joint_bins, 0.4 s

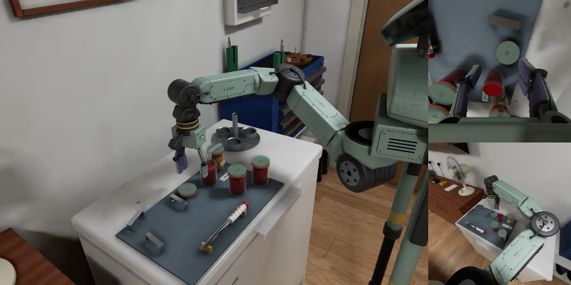R joints 42 112 -80 99 -66 96 -25, 696 99 96, -1 -1 -100, 100 -7 -1, 69. Torso joints 582. Base. Camera 256 806 659, 40 -77 -50, -90 -43 -6

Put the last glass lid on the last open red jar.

118 121 116 122 119 120 132 148 128 128 128 128
